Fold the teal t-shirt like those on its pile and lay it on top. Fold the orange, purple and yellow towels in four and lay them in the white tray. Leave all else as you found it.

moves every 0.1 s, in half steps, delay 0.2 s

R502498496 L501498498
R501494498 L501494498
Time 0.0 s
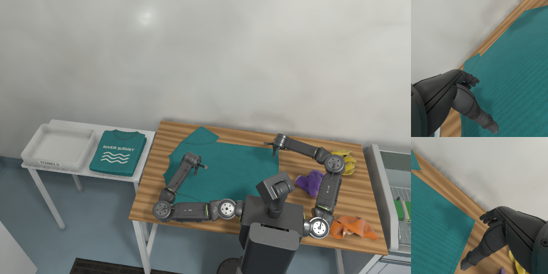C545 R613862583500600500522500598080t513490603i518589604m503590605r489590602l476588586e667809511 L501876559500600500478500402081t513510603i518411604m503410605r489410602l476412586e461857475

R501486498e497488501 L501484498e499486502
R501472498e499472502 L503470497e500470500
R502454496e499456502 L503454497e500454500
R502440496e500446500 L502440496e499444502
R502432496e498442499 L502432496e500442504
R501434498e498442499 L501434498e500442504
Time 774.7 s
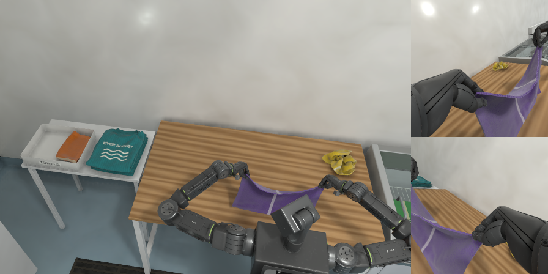C545 R647830497459590517486476596000t511537604i518539605m503543607r489538603l477540592e718808408 L559832512550586494449524418000t512469605i518459605m502457606r489461602l476460592e472822452

B487567508
B487566508
B487564507
B488561506
B489556507
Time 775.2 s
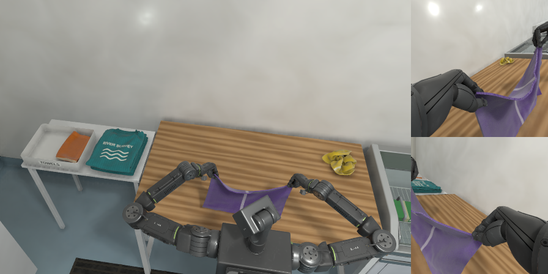C545 R611831497458589516483475595000t511537604i518539605m503543607r489538603l477540592e681808411 L522831509549587495451523416000t512469605i518459605m502457606r489461602l476460592e433822446

L475508503499500497500 B490551507
B491544505
B492536504
B494529503
L497502497 B496522502
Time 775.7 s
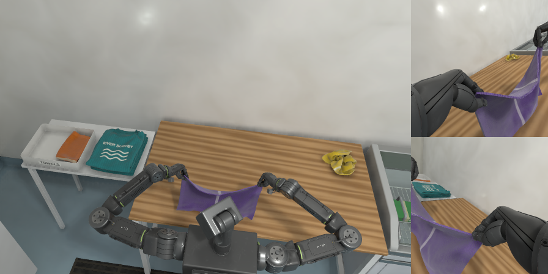C545 R575830497459590515481476595000t511537604i518539605m503543607r489538603l477540592e649808415 L486832508551586496453524415000t512469605i518459605m502457606r489461602l476460592e400821440

B497514502
B498506501
hold
hold
hold
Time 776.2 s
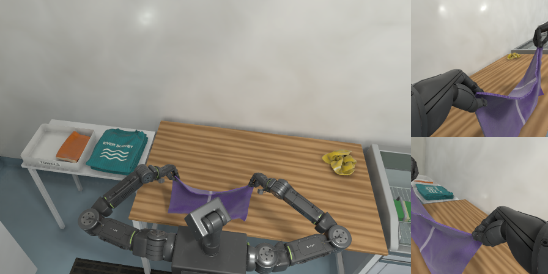C545 R566830497459590514480476595000t511537604i518539605m503543607r489538603l477540592e638808415 L477832507551586497454524415000t512469605i518459605m502457606r489461602l476460592e388821438

hold
hold
hold
hold
hold
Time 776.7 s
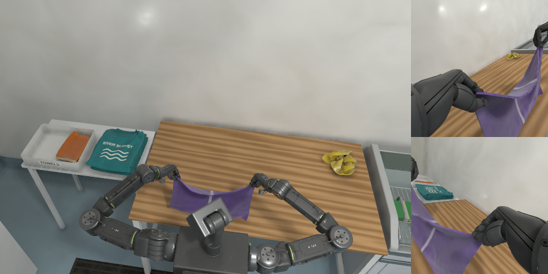C545 R566830496459590515480475595000t511537604i518539605m503543607r489538603l477540592e638808416 L477831506551586497454524415000t512469605i518459605m502457606r489461602l476460592e389821437

L494502498500500500500
hold
R493500497
hold
hold
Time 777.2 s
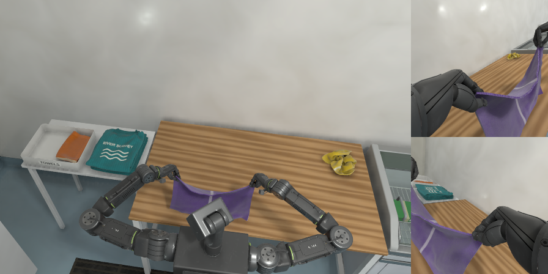C545 R567830496458590515480475595000t511537604i518539605m503543607r489538603l477540592e638808416 L478831506551586497454524415000t512469605i518459605m502457606r489461602l476460592e388821437

hold
hold
hold
hold
hold
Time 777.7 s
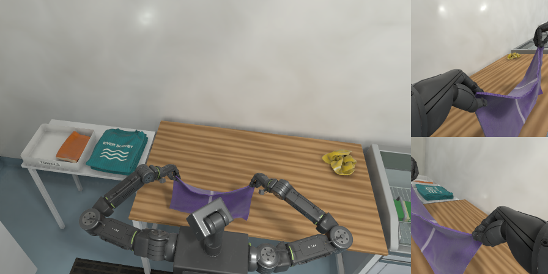C545 R567830496458590515480475595000t511537604i518539605m503543607r489538603l477540592e638808415 L478831507551586497454524414000t512469605i518459605m502457606r489461602l476460592e388820437

hold
hold
hold
hold
hold
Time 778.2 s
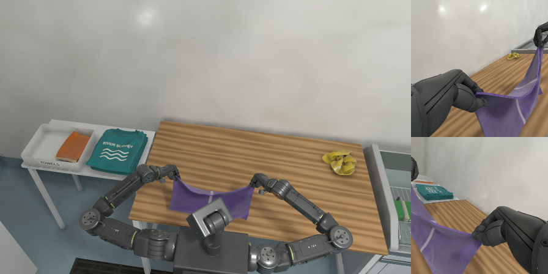C545 R567830496458590515480475595000t511537604i518539605m503543607r489538603l477540592e638808415 L478831507551586497454524414000t512469605i518459605m502457606r489461602l476460592e388820437

hold
hold
hold
hold
hold
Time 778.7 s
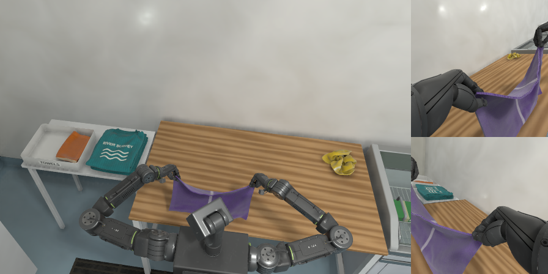C545 R567830496458590515480475595000t511537604i518539605m503543607r489538603l477540592e638808415 L478831507551586497454524414000t512469605i518459605m502457606r489461602l476460592e388820437

hold
hold
hold
hold
hold
